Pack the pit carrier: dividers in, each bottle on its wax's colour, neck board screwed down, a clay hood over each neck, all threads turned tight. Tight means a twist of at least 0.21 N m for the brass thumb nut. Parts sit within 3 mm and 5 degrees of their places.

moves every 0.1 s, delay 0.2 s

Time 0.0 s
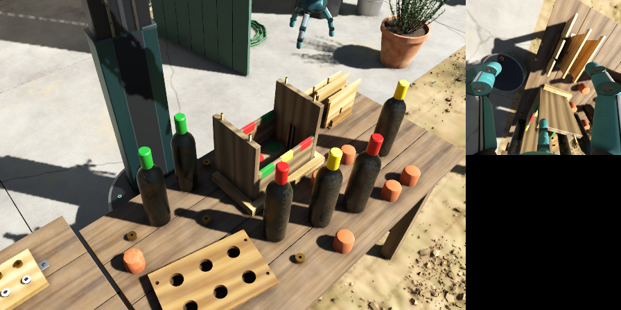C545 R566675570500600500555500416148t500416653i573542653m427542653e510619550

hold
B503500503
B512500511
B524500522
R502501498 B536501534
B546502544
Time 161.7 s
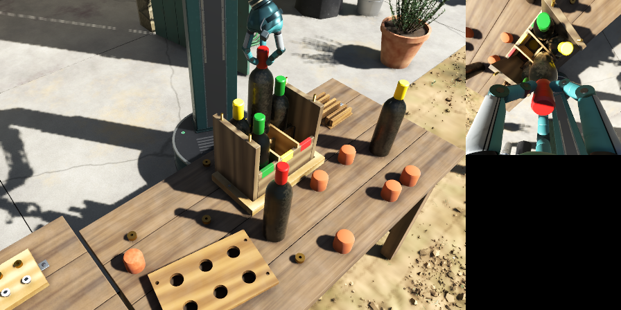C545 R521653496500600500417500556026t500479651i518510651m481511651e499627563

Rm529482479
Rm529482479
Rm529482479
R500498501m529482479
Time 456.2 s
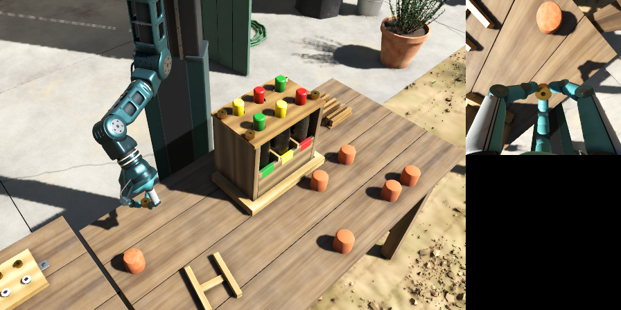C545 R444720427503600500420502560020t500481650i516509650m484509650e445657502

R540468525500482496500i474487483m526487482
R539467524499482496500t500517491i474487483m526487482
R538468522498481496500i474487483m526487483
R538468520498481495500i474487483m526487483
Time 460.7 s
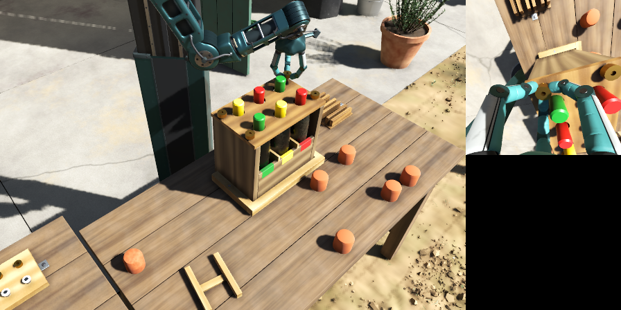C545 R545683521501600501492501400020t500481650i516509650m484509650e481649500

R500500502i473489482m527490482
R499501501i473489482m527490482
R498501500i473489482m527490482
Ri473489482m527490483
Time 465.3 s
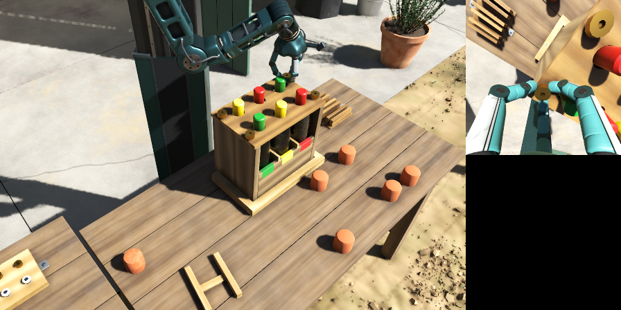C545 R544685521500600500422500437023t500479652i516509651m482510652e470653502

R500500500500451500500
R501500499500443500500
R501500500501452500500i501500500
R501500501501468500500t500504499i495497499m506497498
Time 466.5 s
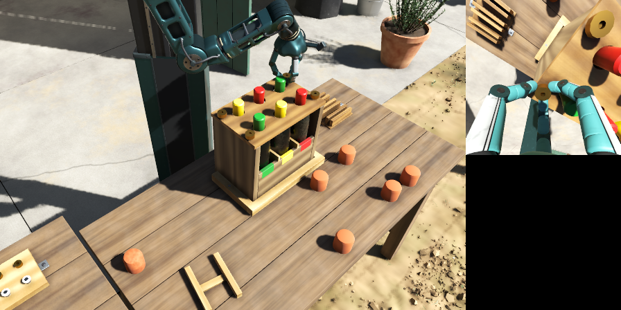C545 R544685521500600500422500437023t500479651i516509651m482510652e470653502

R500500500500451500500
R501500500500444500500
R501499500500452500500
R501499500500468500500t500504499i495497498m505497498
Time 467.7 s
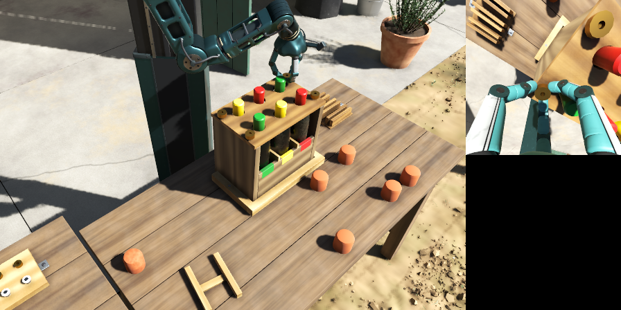C545 R544685521499600500422500437023t500479651i516509651m482510651e470653502

R500500500499451500500
R501500500500444500500
R501500500501452500500t500498501i502501501m499501501
R501499500501468500500t500502500i496498499m504498499
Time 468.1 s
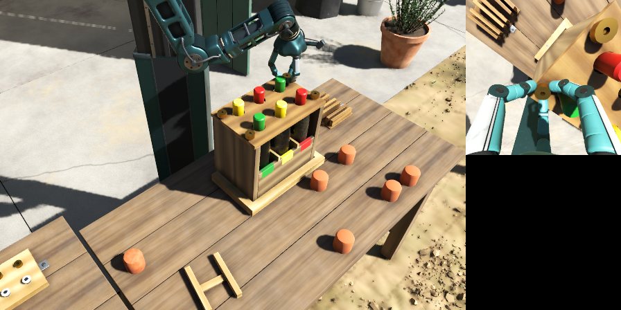C545 R544685521500600499456499410026t500478651i517510651m481511651e477651501

R500500500500496500500t500507497i491495496m509495496
R499500500500528500500t500508497i490494496m510494495
R499500500500550500500t500505498i494497498m508495497
R499499500500557500500t500505498i494497497m508495496
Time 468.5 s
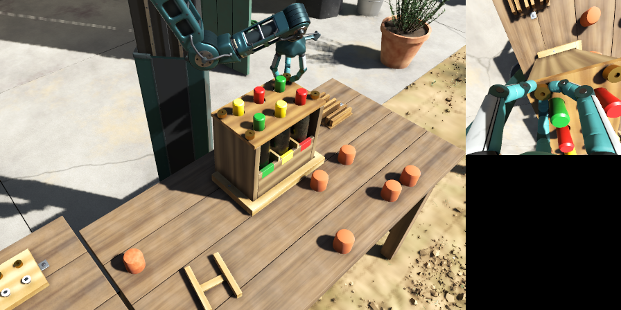C545 R545685521500600500483500401023t500479651i515509651m482510651e478650501

R500499500500548500500t500503499i497498498m504498498
R500499501500532499500t500501500i500500499m500500499
R500499501500505499500t500499500i501500500m499501500
R500500500500473500500
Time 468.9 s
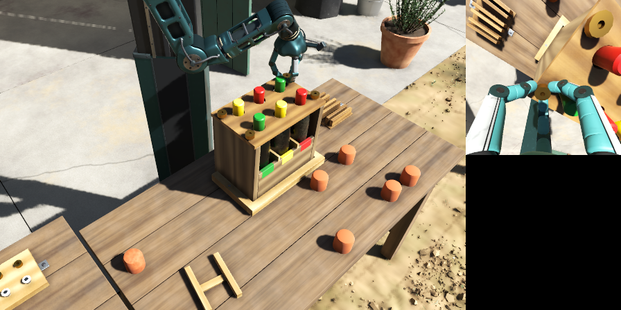C545 R544685521499600500423499437023t500479651i516509651m482510651e470653502

R500500499500451500500
R500500500500444500500
R501500500500453500500t500498501i502501501m499501501
R501499501500471500500t500503500i496498499m504498499
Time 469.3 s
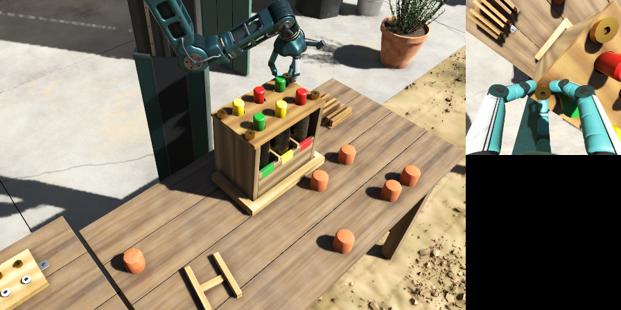C545 R544685521500600500456500410026t500478651i517510651m481511651e476651501

R500499500500487500500t500507497i491495496m509495496
Rt500510496i488493494m513493494
Rt500505498i493496497m508496497
R500500500500500500500
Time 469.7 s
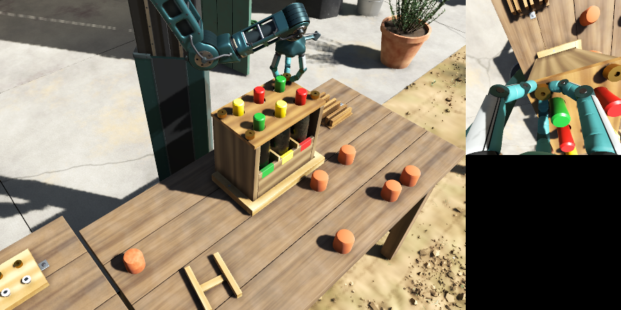C545 R545685521500600500492500400023t500479651i516509651m482510651e481649501

hold
hold
Rt500505498
hold
hold
R499500500
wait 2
R499501500500521500500
R499501500500542500500
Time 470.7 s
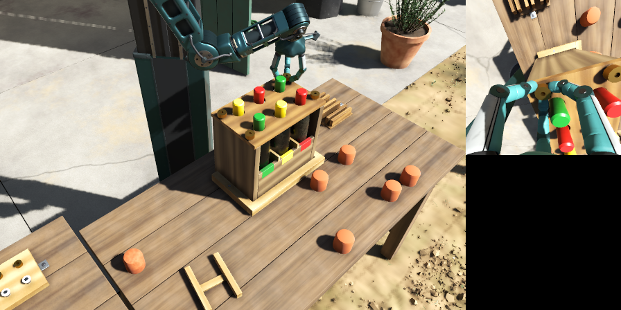C545 R544685521500600500492500400023t500479651i516509651m483510651e480649501

R499501500500553500500
R499501500501553500500t500504498i494497497m506496497
R500501501501541499500t500501499i498499499m502499499
R500501501500521499500t500499500i501500500m499500500
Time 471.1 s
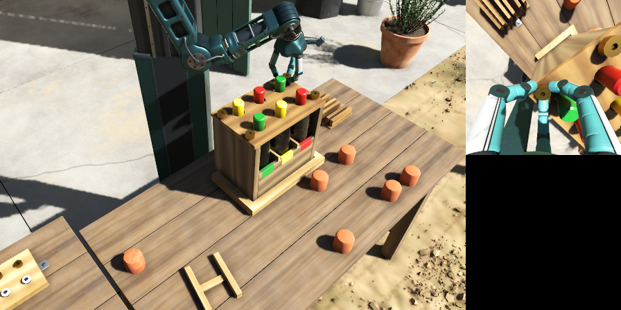C545 R544685521500600499438499421022t500479651i516509651m483510651e472653502

R500500500499488500500i501501500m499501500
R500501500499460500500t500499500
R501501500500446500500
R501500500501446500500t500500501i502501501m501500501
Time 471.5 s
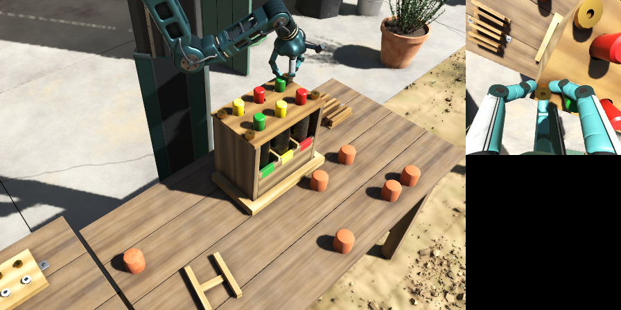C545 R544685521500600499431499428026t500478651i517510651m481511652e472652502

R501499500501460500500i499499500m501499500
R500499500500480500500t500504499i494496498m506496498
R499500500500512500500t500508497i489493495m511494495
R500500500500540500500t500504498i494497498m506496497
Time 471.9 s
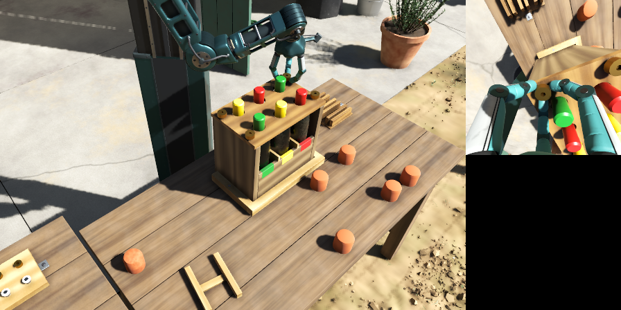C545 R544685521500600500489500401026t500478652i518510652m481511652e480649501

R499499500500555500500t500504498i494497497m507496496
R499499500500555500500i495497498m506497498
R500499501500540499500t500502499i498499499m502499499
R500499501500520499500t500499500i501500500m499500500
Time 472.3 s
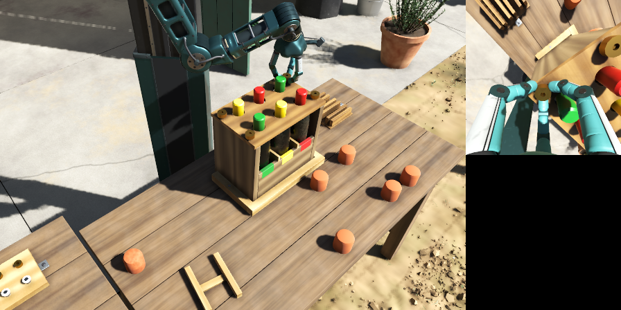C545 R544686521500600500438499422023t500479651i516509651m483510651e472653502

R500499500500488500500m499501500
R500500500500460500500i501500500
R500500500500446500500t500499500
R501500500500446500500t500501501i502501501m499501501
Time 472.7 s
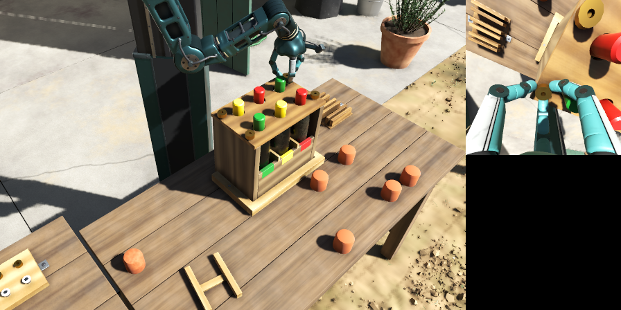C545 R544685521500600500431500428026t500478651i518510652m482511652e472652502

R501500500500460500500t500501500i498499499m502499499
R501500500500480500500t500504498i493496497m506496497
R499500500500512500500t500508496i487493494m512493494
R499499500500540500500t500506498i492495497m509495496
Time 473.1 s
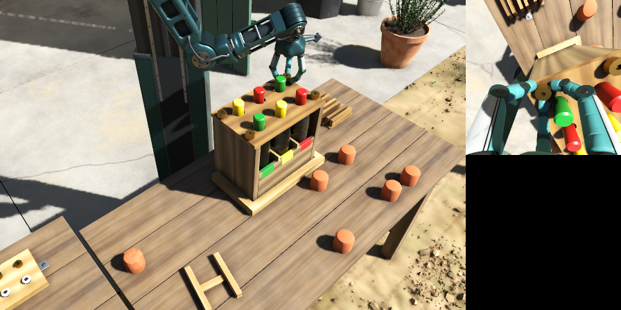C545 R544686521500600500489500401026t500478652i518510652m481511652e480649501

R499499500500554500500
R499499500501555500500t500504499i495497498m506496498
R499499500501541499500t500501499i498499499m502499499
R500499501500521499500t500500499i500500499m499500500
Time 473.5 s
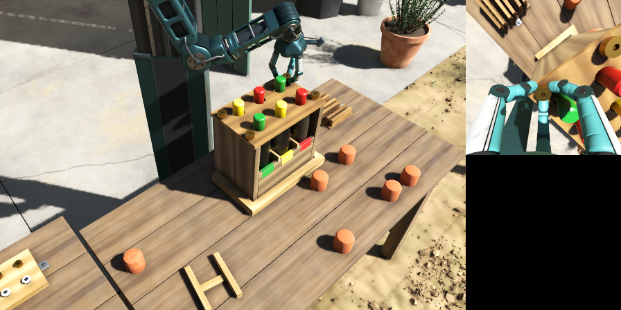C545 R544686521499600499439499421022t500480651i516509651m483510651e472653502

R500500501499489500500t500499499i501500499
R499500500499460500500
R500500499500446500500
R501499500501446500500t500499502i503502502m501500501
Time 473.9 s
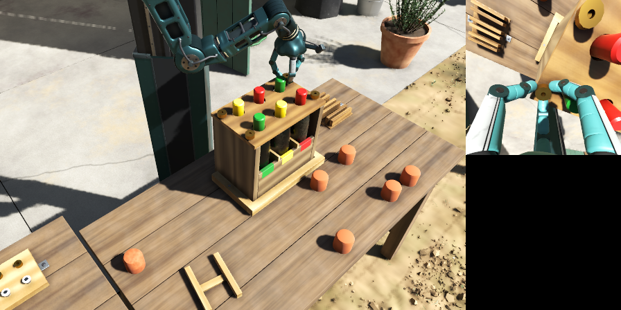C545 R544686522500600499431499428025t500478651i518510651m482511652e472652502

R501499501501460500500t500497501i502501501m499500500
R500500500500480500500t500501500i496498499m505497498
R500500500500512500500t500508497i489494495m511494495
R500500500500540500500t500510496i487492494m514492494
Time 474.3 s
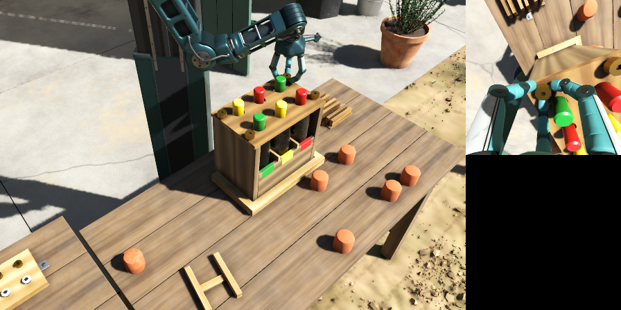C545 R544685522500600500489500401028t500476652i520511652m481511652e480649501

R499500500500555500500
R499499500500555500500t500504498i494496497m508495496
R500499501500541499500t500501500i498499499m502499499
R500499501500520499500t500499500i501500500m499501500
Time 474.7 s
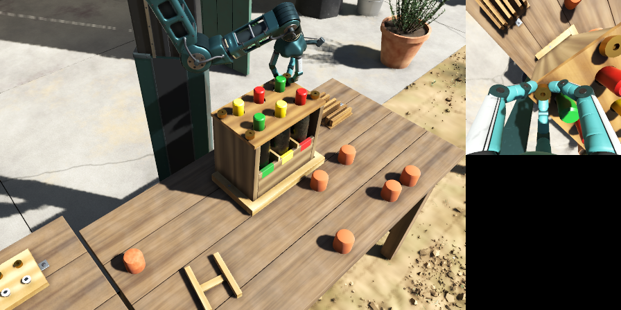C545 R544686521499600500438499422022t500479651i516509651m484509652e472653502

R500499500500488500500
R500500500500460500500
R500500500500446500500
R501500500500446500500t500500501i502501501m499501500
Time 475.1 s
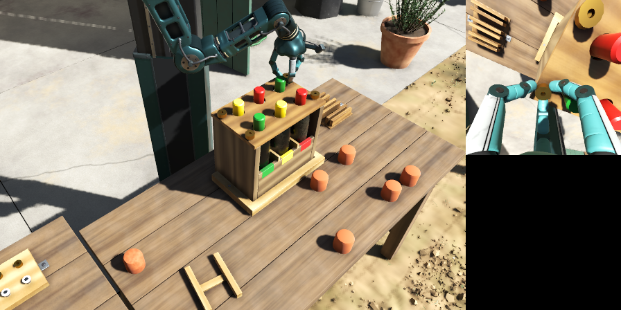C545 R544685521500600500431499428025t500478651i518510651m482510652e473652502

R501500500500460500500i499500500m502499499
R500500500500480500500t500503499i494496498m507496497
R499500500500512500500t500508497i489494495m512493495
R500499500500540500500t500504499i494497498m507496498
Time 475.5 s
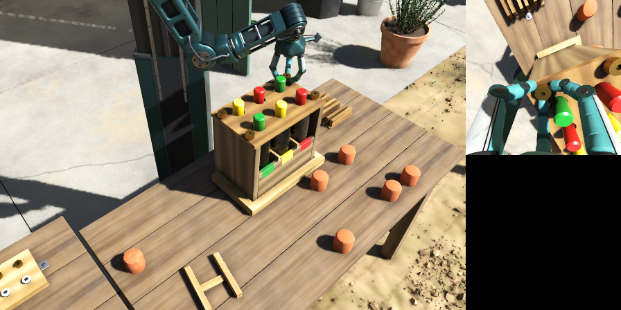C545 R544686521500600500489500401026t500478652i518511652m482510652e480649501

R499499500500554500500t500504498i494497497m507496497
R500499500501554499500t500503499i495497498m506496498
R500499501501541499500t500501499i498499499m502499499
R500499501500521499500t500499500i501500500m499500500
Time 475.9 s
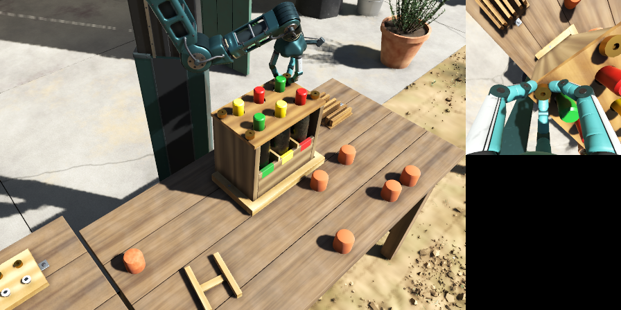C545 R544686521499600500438499421023t500479652i517510651m483510652e472653502

R500500500499488500500
R500500500499459500500t500499500
R501500500500446500500
R501500500500446500500t500501501i501501501m499501501
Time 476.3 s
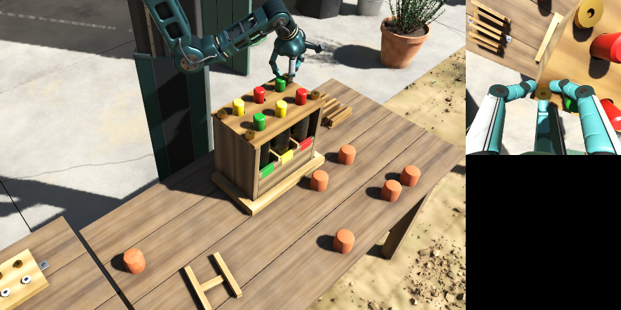C545 R544685521500600499430499428025t500478652i518510652m482510652e472652502

R501500500501459500500t500501500i498499499m502499499
R500500500501479500500t500505499i493496497m508496497
R499500500500512501500t500509496i487492494m514492493
R499499500500541501500t500506498i492495497m510494496
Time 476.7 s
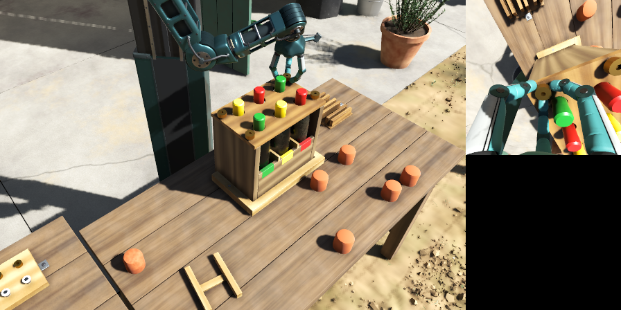C545 R545686521501600500490500401025t500478652i518510652m482511652e480649501

R499499500500555500500i493496497m509495496
R499499500500554499500t500503499i495497498m506496497
R500499500500541499500t500501499i498499499m502499499
R500499501500521499500t500500499i500500499m499500500
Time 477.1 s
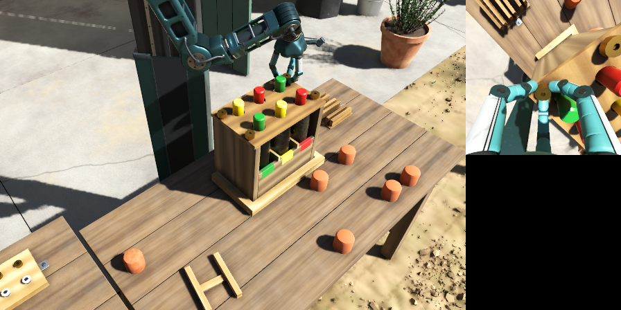C545 R544686521499600500438499421022t500480652i516509651m483510652e472653502

R500499500500488500500t500499500i501501500m499501500
R499500500500460500500t500499500
R500500500500446500500t500499500
R501500500500446500500t500501501i502501501
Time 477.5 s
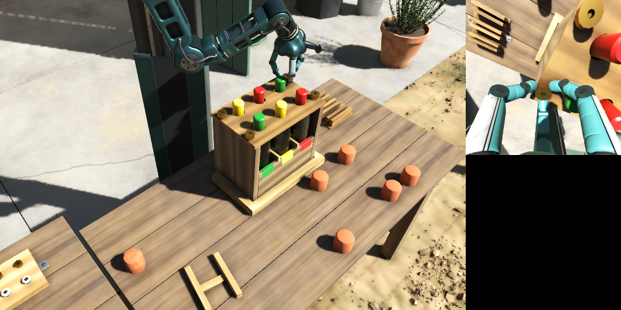C545 R544685521500600500431500428025t500478652i518510651m482511652e472652502

R501499500500462500500t500501500i498499500m503498499
R500500500500480500500t500505498i492495497m508495496
R500500500500492500500t500508496i488493494m512493494
R500500500t500506497i492496496m509495496
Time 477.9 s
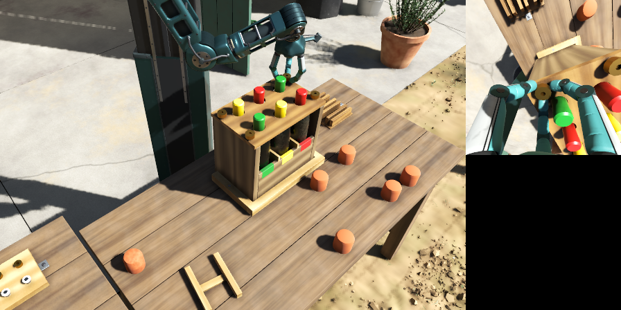C545 R544685521500600500488500401025t500478652i518510652m482510652e480649501

hold
Rt500505498
R500499500500504500500
R500500500500521500500
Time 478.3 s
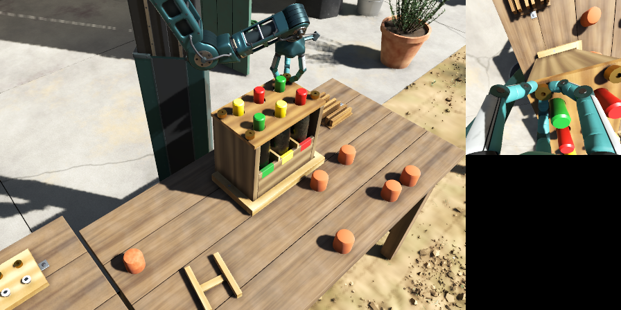C545 R544686521500600500492500400022t500480651i516509651m483510651e480649501

R500500500500540500500
R499500500500552500500
R499500500500553500500t500504499i495497498m506496497
R500500500500540499500t500501499i498499499m502499499
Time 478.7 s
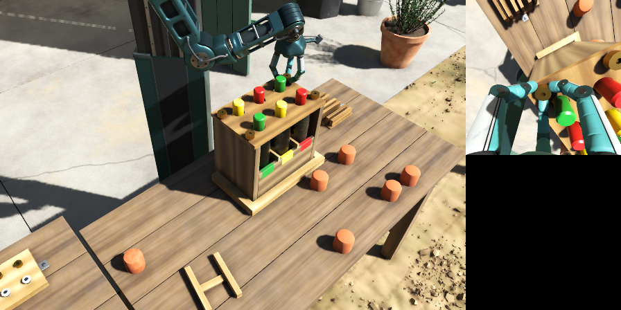C545 R544686521500600499455499411022t500480651i516509651m483510652e474652501

R500500500500520499500t500499500i501500500m499500500
R500500500500488500500m499501500
R499500500500459500500t500499500i501500500
R500500500500446500500
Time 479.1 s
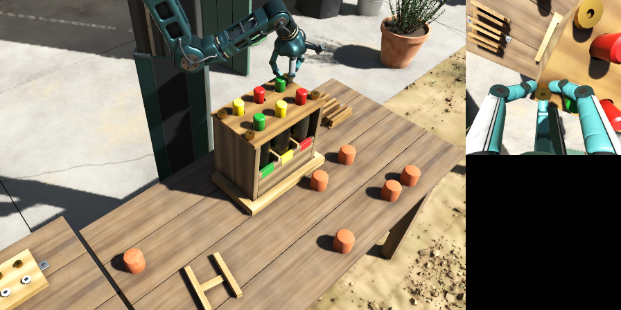C545 R544686521500600500420500440025t500479651i517510651m482510652e471653502

R501500500500446500500t500498501i501501501m499501501
R501500500500459500500t500502500i496498499m504498499
R500500500501480500500t500507498i490494496m509495496
R499500501500513500500t500510496i487492493m513492493
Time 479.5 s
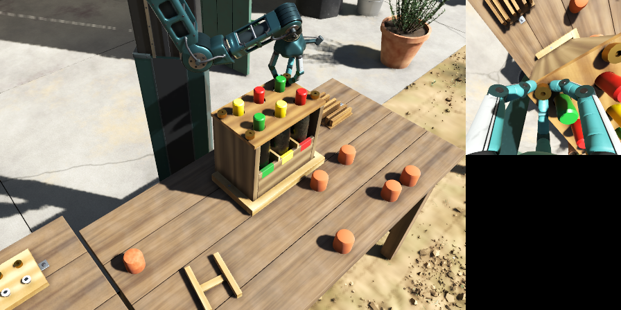C545 R544686521500600499481500402027t500477652i519511652m481511652e479650501

R499500500500541500500t500505498i493496496m508495496
R499499500500554500500i494496497
R499499500501554500500i495497498m506496498
R500499501500541499500t500502499i498499499m502499499
